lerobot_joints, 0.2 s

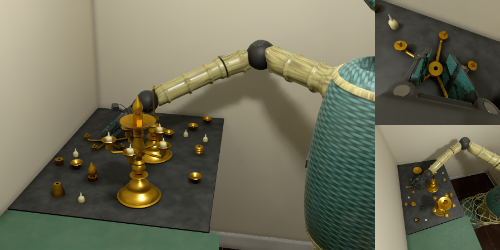R joints 94 39 66 84 60 31 51, 1003 -183 34, 68 23 -70, 31 -95 -1, 35. Torso joints 583. Camera 98 1031 772, 38 -83 -42, -90 -43 3
{"j1.pos": 94.0, "j2.pos": 38.6, "j3.pos": 66.0, "j4.pos": 84.1, "j5.pos": 59.6, "j6.pos": 31.5, "j7.pos": 50.9, "grip.pos": 32, "t1.pos": 582.5}

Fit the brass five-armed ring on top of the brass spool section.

{"j1.pos": 94.5, "j2.pos": 38.7, "j3.pos": 66.0, "j4.pos": 84.4, "j5.pos": 60.1, "j6.pos": 31.7, "j7.pos": 50.6, "grip.pos": 21, "t1.pos": 582.5}
